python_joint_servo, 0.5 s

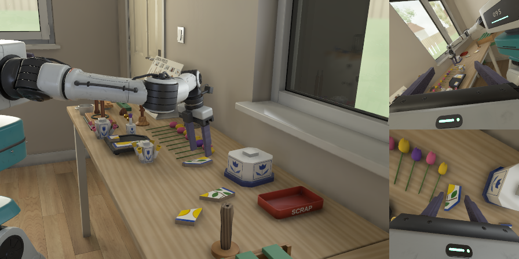R joints 59 80 -61 87 -103 79 40, 461 -559 54, 17 -11 -98, -55 -84 0, 67. L joints 42 41 -12 87 -48 91 -82, 454 158 310, -12 -99 -7, -90 14 -40, 128. Torso joints 324. Base. Camera -767 -887 521, 92 26 -30, 28 -96 2
right.servo_j([1.031, 1.396, -1.068, 1.525, -1.790, 1.378, 0.704])
right.gripper.move(0.067)
left.servo_j([0.732, 0.709, -0.215, 1.524, -0.838, 1.582, -1.437])
left.gripper.move(0.128)
torso.move(0.324)
base.move(0.000, 0.000, 0.000)

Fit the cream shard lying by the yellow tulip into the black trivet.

right.servo_j([0.990, 1.383, -1.087, 1.507, -1.802, 1.317, 0.709])
